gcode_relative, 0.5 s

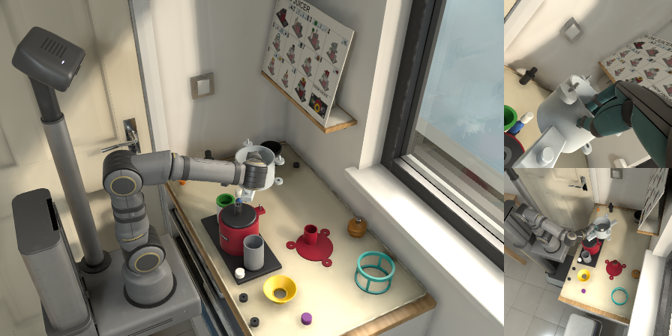R 423 79 278, 20 34 -92, 45 80 39, 0, tips 13 36 103, 18 45 105, 4 45 106. Base. Camera -61 -925 1177, 34 71 -62, 90 -43 0

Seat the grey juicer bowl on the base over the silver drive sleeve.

G91 G1 X-0.1 Y-0.7 Z0.1 A0.0 B0.0 C0.0 S0.4
M100 (middle) 0.0 -0.6 -1.2
M100 (base) -2.7 -82.4 -0.2
